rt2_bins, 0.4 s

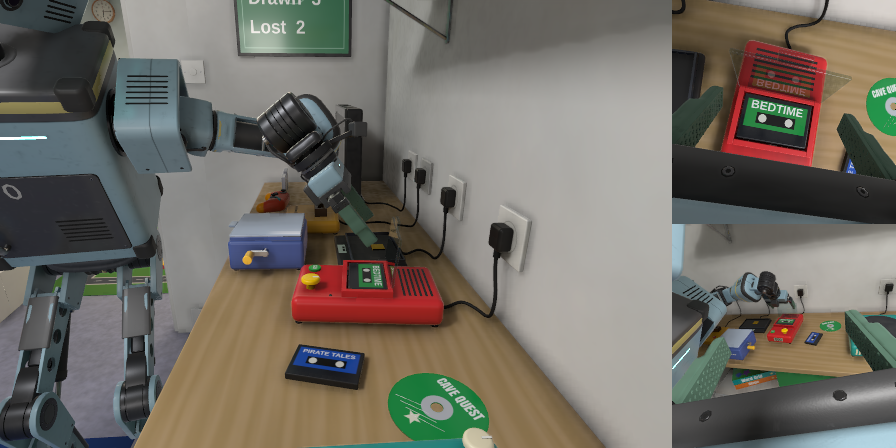R 443 -90 424, -9 99 -7, 99 10 8, 110. L 340 596 156, 16 59 -79, 96 -27 -1, 110. Camera 912 408 366, -92 22 -33, 23 97 0

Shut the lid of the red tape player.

0 128 128 128 128 128 128 0 138 159 147 128 128 128 95
